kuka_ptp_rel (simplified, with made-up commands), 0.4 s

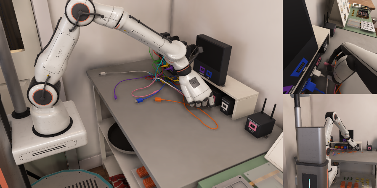R joints 13 24 99 -41 38 100, 728 -187 886, 43 25 -86, 4 -96 -26, 0, tips 26 53 154, 28 78 156, 9 65 86, -14 62 77, -32 61 70. Torso joints 436. Base. Camera 55 -946 1504, 36 78 -51, 91 -42 -1

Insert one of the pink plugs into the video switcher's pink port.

PTP_REL {A1 0.05, A2 1.30, A3 -2.16, A4 3.46, A5 1.30, A6 1.41}
GRIP(0.2)
SET_thumb({thumb_x 0.5, thumb_y 6.9, thumb_z -5.0})
SET_index({index_x 1.6, index_y -7.4, index_z -5.3})
SET_middle({middle_x 0.0, middle_y -1.3, middle_z 3.4})
SET_ring({ring_x 0.3, ring_y -1.9, ring_z 1.6})
SET_little({little_x 0.7, little_y -1.5, little_z 1.5})
